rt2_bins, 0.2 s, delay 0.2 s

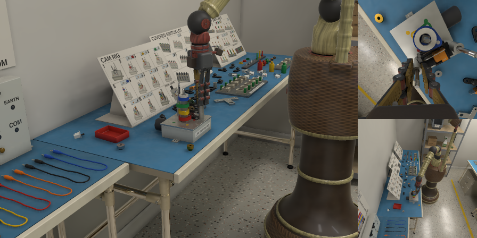R 418 555 133, -1 -2 -100, 83 -55 0, 17. Base. Camera -128 1924 615, 39 -85 -35, -91 -41 -2

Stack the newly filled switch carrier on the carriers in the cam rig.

0 128 128 128 128 128 128 202 128 128 128
